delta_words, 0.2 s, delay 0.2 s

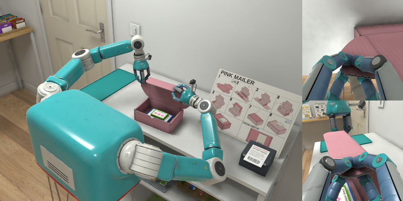R 128 760 1217, -60 2 80, 53 76 38, 1, tips 0 -4 121, 7 0 118, 0 11 120, -11 0 120. L -35 803 1365, 13 98 -12, 97 -10 20, 0, tips 0 6 122, 7 0 123, 0 -7 123, -8 0 122. Base. Camera 968, 1 56 83, 100 -1 0

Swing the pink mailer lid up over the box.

R right 2 up 14 away 3 tipnear 21 tipleft 13 close 1t502523481i475500479m504474480r525491481 L right 0 tipaway 0 close 1t501477481i465499467m501536466r534500468 B500500500
